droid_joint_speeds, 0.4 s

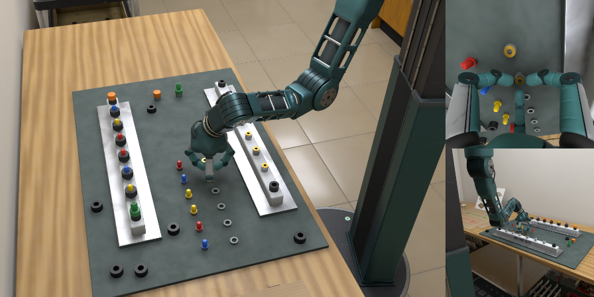R joints -34 19 89 -36 -89 -120, 473 188 890, 0 0 -100, -85 52 0, 24, tips 0 -20 136, 18 10 136, -18 10 136. Torso joints 751. Base. Camera 468 1140 1804, -2 -75 -66, -100 3 0

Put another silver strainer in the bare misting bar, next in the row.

[0.00, -0.01, -0.06, 0.00, 0.06, 0.04, 0.83, 0.000, 0.000, 0.000, 0.000, 0.000, 0.000, 0.000, 0.000, 0.000, 0.000, 0.000, 0.000, 0.000]
